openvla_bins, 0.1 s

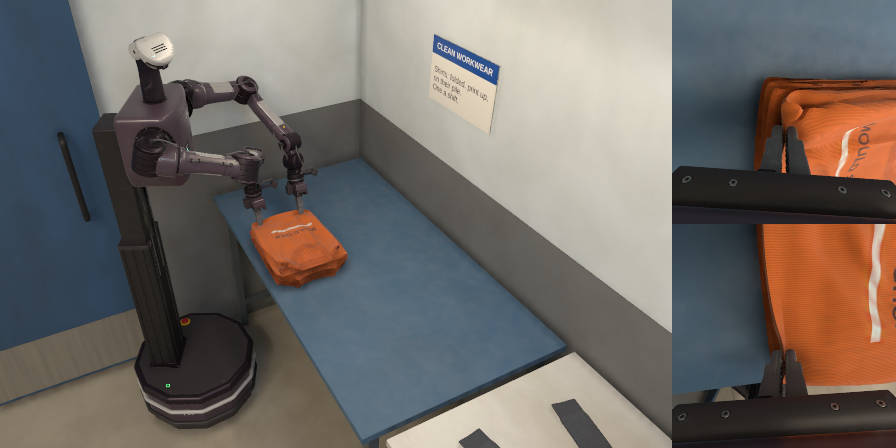R -305 -10 2330, 11 85 51, 45 42 -79, 3. L -146 -55 2393, 12 95 28, 42 21 -88, 4. Base. Camera 2237, -1 -81 -58

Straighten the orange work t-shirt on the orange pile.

128 128 128 128 128 128 43 128 128 128 128 128 128 44 128 128 128
